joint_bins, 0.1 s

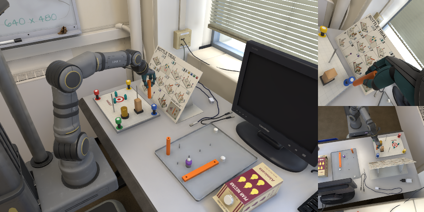R joints -51 5 -30 101 -1 37 5, 493 182 947, 0 0 -100, 96 30 0, 11, tips 13 27 104, 20 49 105, 6 52 105. Torso joints 408. Base. Camera 18 -670 1541, 43 68 -60, 84 -54 -1

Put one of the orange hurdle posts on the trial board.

118 138 123 115 134 134 128 0 128 128 128 128 128 128 128 128 128 128 128 128 128
